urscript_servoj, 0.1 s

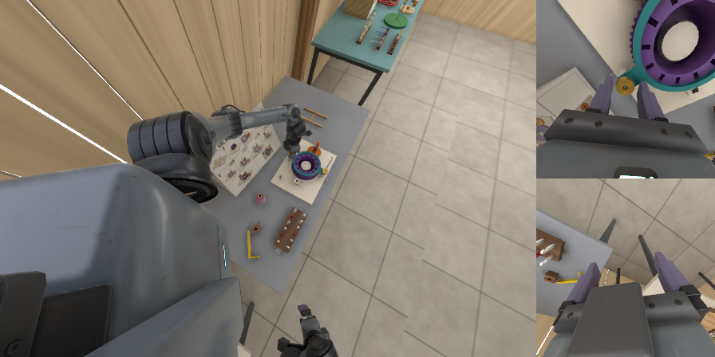R joints -29 7 -12 132 1 -103 13, 254 -197 220, 0 0 -100, 0 -100 0, 94. L joints 7 44 -5 64 -70 -42 -114, 378 527 89, 0 0 -100, 8 -100 0, 42. Torso joints 667. Base. Head 80 68. Camera 170 56 955, 6 37 -93, 98 -17 0
servoj([-0.5018, 0.1226, -0.2089, 2.3093, 0.0229, -1.7941, 0.2194]) # right
rq_move(0) # right
servoj([0.1219, 0.7717, -0.0872, 1.1118, -1.2148, -0.7258, -1.9932]) # left
rq_move(142) # left
set_torso([0.667])
set_base([0.000, 0.000, 0.0000])
set_head([1.3967, 1.1883])

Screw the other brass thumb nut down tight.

servoj([-0.5025, 0.1225, -0.2077, 2.3100, 0.0231, -1.7943, 0.2181]) # right
servoj([0.1074, 0.7649, -0.0164, 1.1801, -1.3081, -0.7729, -1.7421]) # left
set_base([0.000, 0.000, -0.0001])
set_head([1.3955, 1.1883])
